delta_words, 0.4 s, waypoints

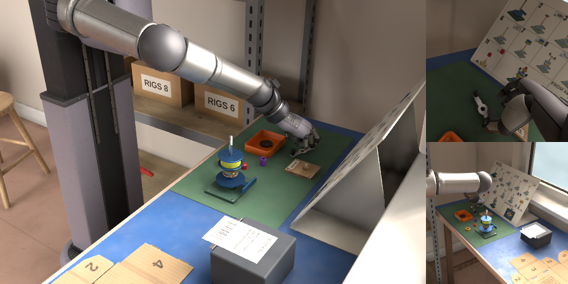R 222 618 1034, 19 93 32, 86 0 -51, 14, tips 15 21 90, 14 58 92, 5 37 62, -8 34 56. Base. Camera 652, -1 51 86, 100 1 0

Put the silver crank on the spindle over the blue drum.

R right 7 down 24 away 11 tipaway 0 open 1t500500500i500500500m500500500r500500500
